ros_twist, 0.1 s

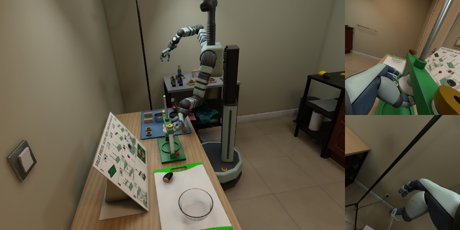R 466 -235 1153, 6 10 -99, 98 16 7, 40, tips 12 13 104, 20 66 105, 6 66 105, -8 34 55. L 274 710 979, 69 60 -39, 65 -76 -2, 34, tips 10 -8 104, 12 -71 105, 5 -37 56, -9 -34 51. Base. Camera 78 1620 1529, 17 -88 -45, -99 -16 -7

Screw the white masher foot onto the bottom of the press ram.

right_twist: {linear: {x: 0.000, y: 0.000, z: 0.000}, angular: {x: 0.00, y: 0.00, z: 0.00}}
right_gripper: {position: 0.040}
right_thumb: {thumb_x: 0.000, thumb_y: 0.000, thumb_z: 0.000}
right_index: {index_x: 0.000, index_y: 0.000, index_z: 0.000}
right_middle: {middle_x: 0.000, middle_y: 0.000, middle_z: 0.000}
right_ring: {ring_x: 0.000, ring_y: 0.000, ring_z: 0.000}
left_twist: {linear: {x: 0.006, y: -0.004, z: 0.001}, angular: {x: 0.14, y: -0.10, z: 0.42}}
left_gripper: {position: 0.019}
left_thumb: {thumb_x: 0.000, thumb_y: 0.000, thumb_z: 0.000}
left_index: {index_x: 0.000, index_y: 0.000, index_z: 0.000}
left_middle: {middle_x: 0.000, middle_y: 0.000, middle_z: 0.000}
left_ring: {ring_x: 0.000, ring_y: 0.000, ring_z: 0.000}
cmd_vel: {linear: {x: 0.000, y: 0.000}, angular: {z: 0.00}}
